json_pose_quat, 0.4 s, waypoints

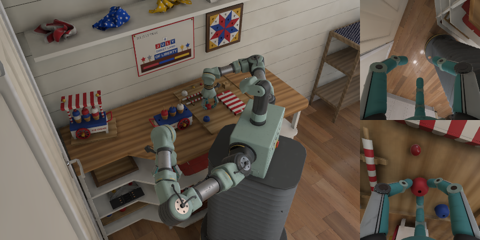R 420 -419 28, 0 0 -100, -63 77 0, 35, tips 0 -27 146, 22 12 146, -22 13 146. L 304 336 278, 0 0 -100, 42 -91 0, 60, tips 0 38 147, 33 -18 146, -33 -19 147. Base. Camera -163 1065 1395, 35 -64 -68, -90 -44 -4
{"right": {"position": [0.420, -0.419, 0.028], "rotation": [0.001, 0.337, -0.942, -0.001], "gripper": 0.035, "thumb": [0.000, -0.027, 0.146], "index": [0.022, 0.012, 0.146], "middle": [-0.022, 0.013, 0.146]}, "left": {"position": [0.304, 0.336, 0.278], "rotation": [0.001, 0.976, 0.217, 0.001], "gripper": 0.060, "thumb": [0.000, 0.038, 0.147], "index": [0.033, -0.018, 0.146], "middle": [-0.033, -0.019, 0.147]}, "base": [0.000, 0.000, 0.000]}

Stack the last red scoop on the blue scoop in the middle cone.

{"right": {"position": [0.437, -0.391, 0.112], "rotation": [0.001, 0.332, -0.943, -0.001], "gripper": 0.020, "thumb": [0.000, -0.018, 0.143], "index": [0.012, 0.006, 0.142], "middle": [-0.012, 0.007, 0.142]}, "left": {"position": [0.304, 0.337, 0.278], "rotation": [0.000, 0.977, 0.214, 0.000], "thumb": [0.000, 0.038, 0.146], "index": [0.033, -0.019, 0.147]}, "base": [0.000, 0.000, -0.001]}
